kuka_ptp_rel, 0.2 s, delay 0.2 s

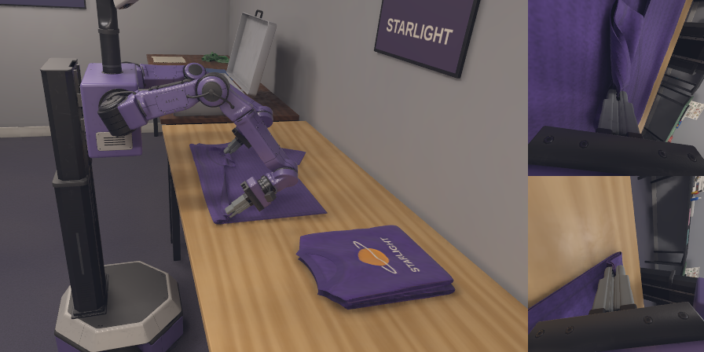R joints 115 12 -12 77 26 -111 -68, 379 -400 833, -82 0 -57, -57 0 82, 4. L joints 95 7 51 52 100 127 -103, 476 99 829, -71 0 -71, -71 1 71, 3. Torso joints 688. Base. Camera 117 -1516 1494, 28 86 -42, 96 -28 6

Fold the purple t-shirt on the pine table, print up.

R: PTP_REL {A1 0.30, A2 0.06, A3 0.03, A4 0.04, A5 -0.04, A6 0.12, A7 -0.15}
R: GRIP(24.8)
L: PTP_REL {A1 0.03, A2 -0.22, A3 -0.14, A4 -0.48, A5 -0.11, A6 0.45, A7 -0.49}
L: GRIP(25.5)
